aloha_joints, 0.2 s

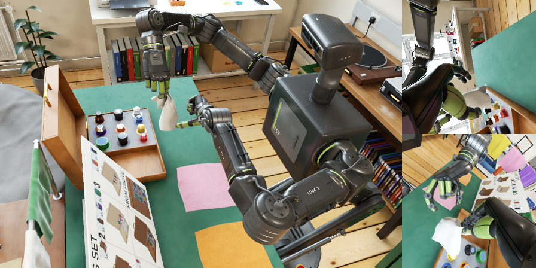R joints 116 52 -92 84 135 -87 -50, 453 -215 999, 0 1 -100, 1 100 1, 0, tips 14 40 126, 25 48 125, 6 50 127, -10 43 56, -22 42 51. L joints 99 21 -86 111 94 -34 -56, 388 -155 935, 57 -53 -62, 68 73 0, 68, tips 14 -5 124, 23 -89 125, 6 -88 125, -10 -40 65, -21 -39 59. Torso joints 235. Base. Camera 633 610 1635, -27 -67 -69, -95 30 8
[1.735, 0.361, -1.493, 1.940, 1.643, -0.592, -0.984, 0.71, 0.014, -0.005, 0.124, 0.023, -0.089, 0.125, 0.006, -0.088, 0.125, -0.010, -0.040, 0.065, -0.021, -0.039, 0.059, 2.032, 0.907, -1.603, 1.461, 2.355, -1.525, -0.880, 0.00, 0.014, 0.040, 0.126, 0.025, 0.048, 0.125, 0.006, 0.050, 0.127, -0.010, 0.043, 0.056, -0.022, 0.042, 0.051, 0.235, 0.000, 0.000, 0.000]

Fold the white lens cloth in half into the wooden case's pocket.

[1.693, 0.351, -1.470, 1.902, 1.714, -0.608, -1.114, 0.71, 0.014, -0.005, 0.124, 0.023, -0.089, 0.125, 0.006, -0.088, 0.125, -0.010, -0.040, 0.066, -0.021, -0.038, 0.059, 2.032, 0.908, -1.603, 1.464, 2.355, -1.524, -0.879, 0.00, 0.019, 0.079, 0.107, 0.018, 0.032, 0.117, 0.004, 0.032, 0.116, -0.010, 0.043, 0.056, -0.021, 0.042, 0.051, 0.235, 0.000, 0.000, 0.000]
